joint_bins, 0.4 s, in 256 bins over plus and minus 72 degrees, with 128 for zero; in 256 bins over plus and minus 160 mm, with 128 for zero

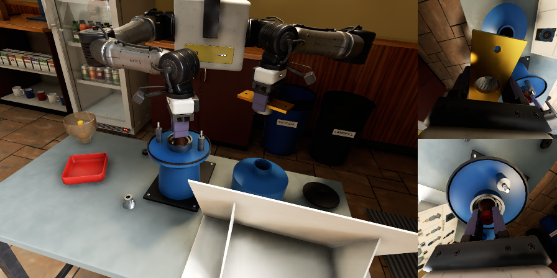R joints 87 18 -85 79 86 -93 -49, 592 -55 212, 0 0 -100, -94 -33 0, 22. L joints 95 41 -87 105 95 -95 -61, 511 179 275, 0 0 -100, 82 -58 0, 58. Torso joints 251. Camera 1156 25 552, -84 0 -54, -4 100 6

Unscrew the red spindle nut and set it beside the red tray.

128 128 129 128 128 128 50 38 128 128 128 128 128 128 128 127 129
